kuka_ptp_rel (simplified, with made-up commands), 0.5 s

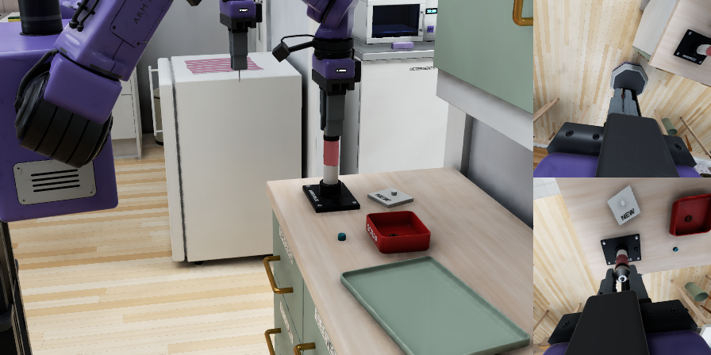R joints 150 -2 27 90 7 -73 58, 508 -71 140, 0 0 -100, -11 -99 0, 26. L joints 152 41 53 114 -15 -101 87, 402 157 217, 0 0 -100, 0 -100 0, 5. Torso joints 776. Base. Camera 90 -1077 467, 26 89 -36, 96 -29 -2

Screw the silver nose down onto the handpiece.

R: PTP_REL {A1 2.23, A2 -5.32, A3 -4.93, A4 0.06, A5 8.61, A6 0.70, A7 20.17}
R: GRIP(0.1)
L: PTP_REL {A1 -0.02, A2 -0.05, A3 0.02, A4 -0.02, A5 0.00, A6 0.02, A7 0.02}
L: GRIP(0.0)
